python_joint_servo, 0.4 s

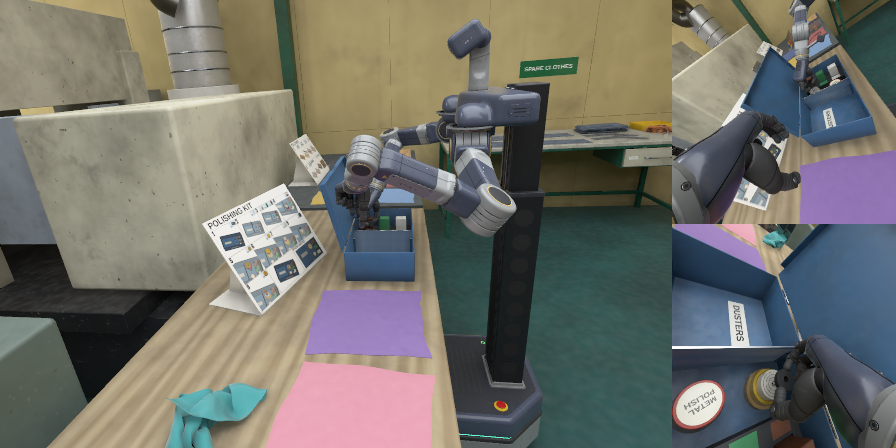R joints 33 77 -106 113 45 -49 43, 397 17 86, 2 2 -100, 61 79 3, 17, tips 17 21 106, 18 62 108, 6 45 64, -10 42 57, -22 41 52. L joints 86 75 -58 79 117 -105 -67, 381 413 267, 6 -17 -98, -34 92 -18, 55, tips 15 -12 124, 24 -82 125, 6 -82 125, -10 -40 66, -21 -40 60. Torso joints 596. Base. Camera 256 1344 603, 18 -92 -35, -98 -17 -8
right.servo_j([0.569, 1.346, -1.857, 1.967, 0.792, -0.856, 0.753])
right.gripper.move(0.017)
right.move_thumb(0.017, 0.021, 0.106)
right.move_index(0.018, 0.062, 0.108)
right.move_middle(0.006, 0.045, 0.064)
right.move_ring(-0.010, 0.042, 0.057)
right.move_little(-0.022, 0.041, 0.052)
left.servo_j([1.506, 1.314, -1.020, 1.387, 2.036, -1.833, -1.176])
left.gripper.move(0.055)
left.move_thumb(0.015, -0.012, 0.124)
left.move_index(0.024, -0.082, 0.125)
left.move_middle(0.006, -0.082, 0.125)
left.move_ring(-0.010, -0.040, 0.066)
left.move_little(-0.021, -0.040, 0.060)
torso.move(0.596)
base.move(0.000, 0.000, 0.000)

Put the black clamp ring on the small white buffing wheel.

right.servo_j([0.569, 1.340, -1.863, 1.964, 0.785, -0.853, 0.753])
right.gripper.move(0.002)
right.move_thumb(0.016, 0.023, 0.105)
right.move_index(0.019, 0.057, 0.106)
right.move_ring(-0.010, 0.043, 0.057)
right.move_little(-0.021, 0.040, 0.053)
left.move_thumb(0.015, -0.011, 0.125)
left.move_middle(0.006, -0.081, 0.125)
left.move_little(-0.021, -0.039, 0.060)
